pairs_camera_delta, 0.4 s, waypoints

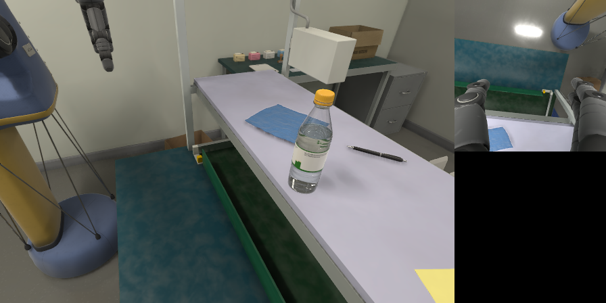R -315 -254 638, -2 81 58, -42 -53 73, 152, tips 0 -92 177, 15 90 178, -15 90 178. Camera 728, 1 -81 -58

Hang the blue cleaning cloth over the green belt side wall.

position x=+9 y=+2 z=+3 grip=-14 thumb thumb_x=+0 thumb_y=+12 thumb_z=+0 index index_x=+0 index_y=-12 index_z=+0 middle middle_x=+0 middle_y=-12 middle_z=+0
